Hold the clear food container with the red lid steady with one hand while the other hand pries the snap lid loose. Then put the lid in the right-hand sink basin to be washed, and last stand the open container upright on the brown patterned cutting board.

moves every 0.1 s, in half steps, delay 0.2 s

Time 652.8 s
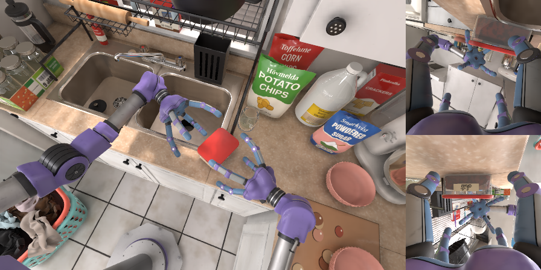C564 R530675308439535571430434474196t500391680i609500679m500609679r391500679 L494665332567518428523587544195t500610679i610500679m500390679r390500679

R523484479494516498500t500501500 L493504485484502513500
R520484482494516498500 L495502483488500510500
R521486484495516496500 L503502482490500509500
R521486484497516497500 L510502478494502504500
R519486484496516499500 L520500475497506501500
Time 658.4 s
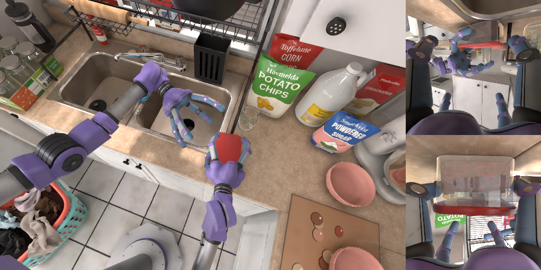C564 R526677324518533593435433536133t500414679i593500679m500566679r432500679 L499663339569529433535567565195t500609679i610500679m500390679r390500679

Rt500513500i492500500m500497500r504500500
Rt500502500i490500499
Rt500502500i498499500m500498500r502500500
Rt500506500i493498501m500494499r506500499
Rt500510500i490498502m500490498r510500498
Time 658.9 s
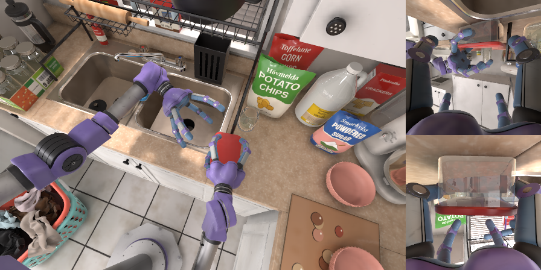C564 R526677324518533593435433536121t500420679i588502679m500560679r440500679 L499663339569529433535567565195t500609679i610500679m500390679r390500679

Ri488498501
Rt500511499i484498500m500491498r509500498
Ri484497500r505500499
Ri485496500
Ri487494501
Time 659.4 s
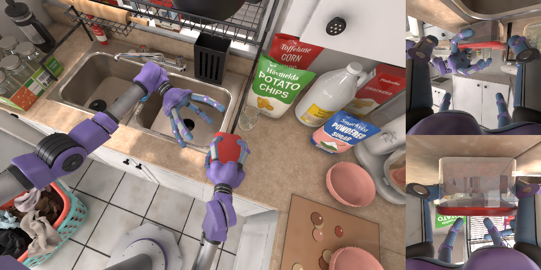C564 R526678324518533593435433536105t500424679i587503679m500549677r451500677 L499663339569529433535567565195t500609679i610500679m500390679r390500679

hold
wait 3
R498496499
hold
hold
hold
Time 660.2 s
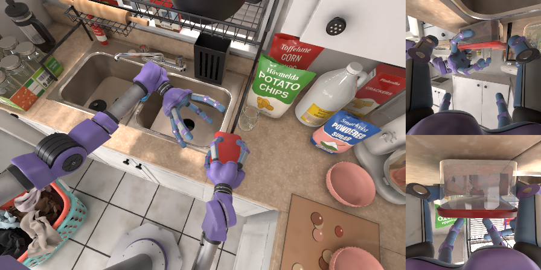C564 R526677324518533593435433536102t500425678i587504679m500547676r452500676 L499663339569529433535567565195t500609679i610500679m500390679r390500679

R498490482500496500500
R497482469500490500500
R495484468500484500500
R497490480500476500500
R497496486500468500500
